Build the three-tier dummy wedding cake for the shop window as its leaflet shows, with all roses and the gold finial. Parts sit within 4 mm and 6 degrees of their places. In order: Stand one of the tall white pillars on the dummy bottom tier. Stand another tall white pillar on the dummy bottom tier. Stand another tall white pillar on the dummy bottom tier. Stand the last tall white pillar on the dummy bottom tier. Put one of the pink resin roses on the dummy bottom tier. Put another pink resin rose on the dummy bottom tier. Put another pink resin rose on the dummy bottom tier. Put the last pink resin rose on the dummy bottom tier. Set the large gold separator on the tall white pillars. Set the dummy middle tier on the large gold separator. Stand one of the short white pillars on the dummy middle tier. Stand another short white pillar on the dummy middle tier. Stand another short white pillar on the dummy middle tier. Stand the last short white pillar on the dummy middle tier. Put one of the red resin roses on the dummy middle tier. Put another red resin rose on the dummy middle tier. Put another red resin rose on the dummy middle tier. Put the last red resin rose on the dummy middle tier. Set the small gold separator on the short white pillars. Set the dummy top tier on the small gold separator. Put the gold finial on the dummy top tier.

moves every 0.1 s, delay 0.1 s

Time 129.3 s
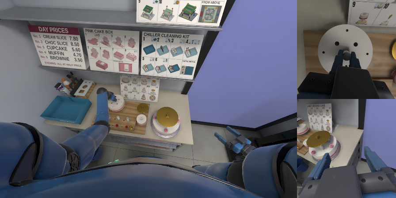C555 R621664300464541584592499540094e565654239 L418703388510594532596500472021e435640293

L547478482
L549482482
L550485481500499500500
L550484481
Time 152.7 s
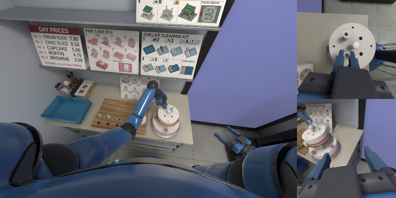C555 R621664300464541584592499540094e564654240 L536673349547587484469500405017e472640290

L499508500
L500502500
hold
L500500500
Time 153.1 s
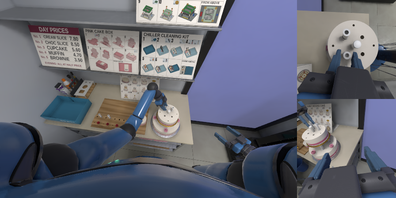C555 R621664300464541584592499540094e564654240 L536676349547587484469500405031e471640289

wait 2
L500493500
L499485500
L495473500
L489465499500499500500
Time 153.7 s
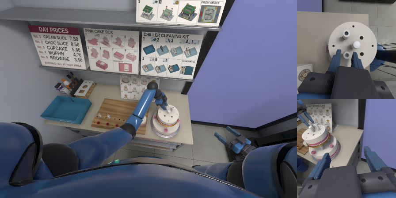C555 R621664300464541584592499540094e564654240 L536673349547587485469500405031e472640289

L479474500500495501500
L469491500499490501500
L458506500499487502500
L451513501499486502500
